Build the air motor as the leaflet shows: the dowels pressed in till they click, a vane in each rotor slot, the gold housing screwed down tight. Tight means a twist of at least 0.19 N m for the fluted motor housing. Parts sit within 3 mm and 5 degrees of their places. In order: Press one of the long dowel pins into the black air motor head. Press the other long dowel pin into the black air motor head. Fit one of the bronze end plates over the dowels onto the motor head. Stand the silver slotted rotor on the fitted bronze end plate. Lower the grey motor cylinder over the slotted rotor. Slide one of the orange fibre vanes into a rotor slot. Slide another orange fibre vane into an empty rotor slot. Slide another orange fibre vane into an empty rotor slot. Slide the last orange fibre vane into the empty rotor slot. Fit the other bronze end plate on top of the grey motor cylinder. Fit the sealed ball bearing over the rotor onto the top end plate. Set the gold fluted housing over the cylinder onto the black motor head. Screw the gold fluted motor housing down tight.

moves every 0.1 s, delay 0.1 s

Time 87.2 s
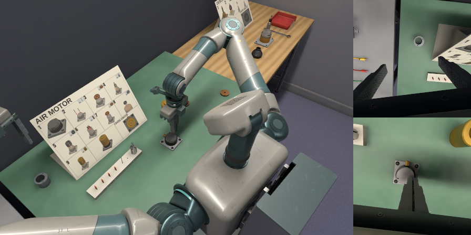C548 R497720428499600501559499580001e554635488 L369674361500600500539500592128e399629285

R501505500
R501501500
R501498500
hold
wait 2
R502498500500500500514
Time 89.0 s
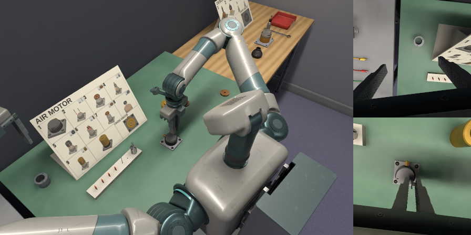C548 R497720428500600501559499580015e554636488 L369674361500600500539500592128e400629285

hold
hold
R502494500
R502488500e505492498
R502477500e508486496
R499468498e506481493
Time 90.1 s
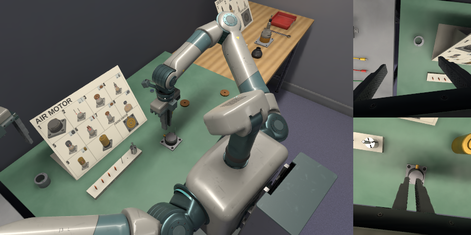C548 R486706421500600501559499580015e548626482 L369673361500600500539500592128e400629285

R425503454e422503457
R425506453e425507454
R426508454e429511452
R431512457e437514453
R439515463499500501500e446518458
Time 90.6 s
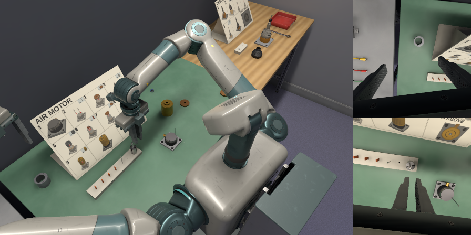C548 R457707403501600501559499580015e518626464 L369674361500600500539500592128e400629285

R455517473
R471517483
R486513491
hold
R499502499
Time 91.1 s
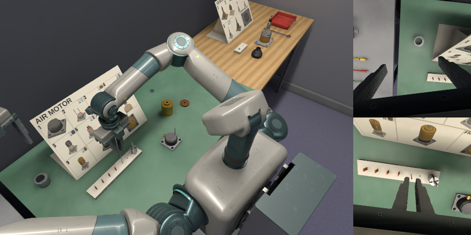C548 R442714394501600500559499580015e503632452 L369674361500600500539500592128e400629285

hold
hold
R500506500499500499500
R500513500498500497500
R500524500
R500531500
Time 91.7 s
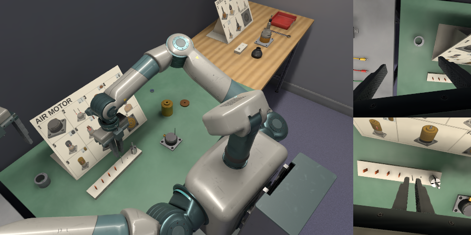C548 R442716394502600499559500580015e502634452 L369674361500600500539500592128e400629285

R501531500
R502526500
R502516500
R502509500
hold
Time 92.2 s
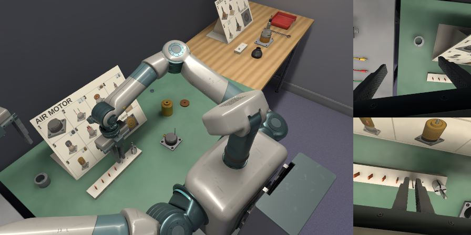C548 R442726394503600498559499580015e499641453 L369674361500600500539500592128e400629285

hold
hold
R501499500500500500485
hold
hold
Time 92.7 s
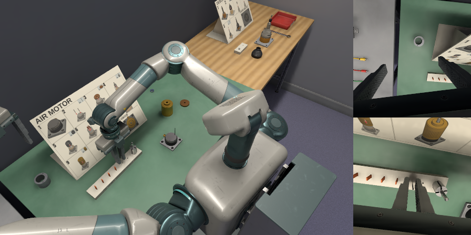C548 R442727394503600498559499580004e499641453 L369674361500600500539500592128e400629285

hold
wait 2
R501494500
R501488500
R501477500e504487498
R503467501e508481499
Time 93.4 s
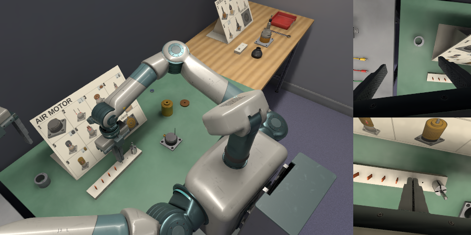C548 R442726394504600498559499580002e499641453 L369674361500600500539500592128e400629285

R512453506500500501500e517473505
R526445512e527468512
R544448521500500501500
R560457529501500501500
R571470535
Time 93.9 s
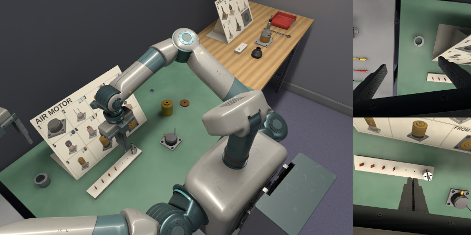C548 R449708398502600499559500580001e507630456 L369674361500600500539500592128e400629285

R577479538501500501500e566484543
R579486539e571489543
R579492539501500500500e573494541
R573502535e566502536
R563513530e555510531
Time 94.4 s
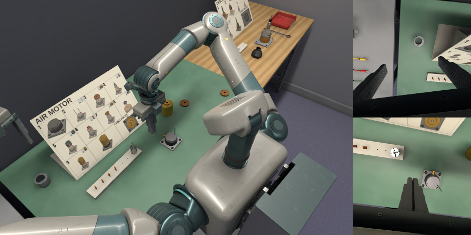C548 R478701413500600500559500580001e534623473 L369674361500600500539500592128e400629285

R543527520e532517523
R524537510500500499500e510522516
R510538504
R504533501
R502522500
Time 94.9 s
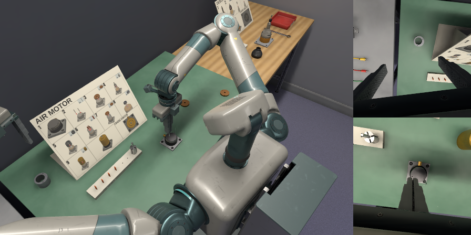C548 R491712420500600500559500580001e546628482 L369674361500600500539500592128e400629285

hold
hold
hold
hold
R501501500
R501503500
